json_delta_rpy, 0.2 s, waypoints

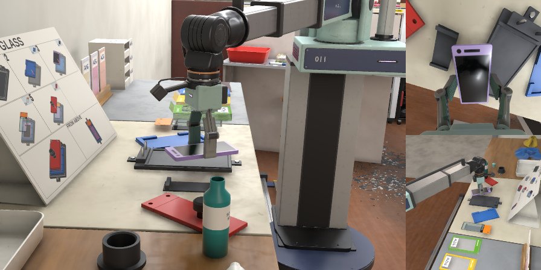R 760 -393 55, 0 0 -100, -89 -46 0, 67. Camera 1732 -334 381, -95 -6 -29, -7 100 2

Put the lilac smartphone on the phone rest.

{"arm": {"position": {"x": 43.4, "y": -7.6, "z": 1.0}, "rotation": {"roll": 0.0, "pitch": 0.0, "yaw": -12.0}, "grip": 0.60}}
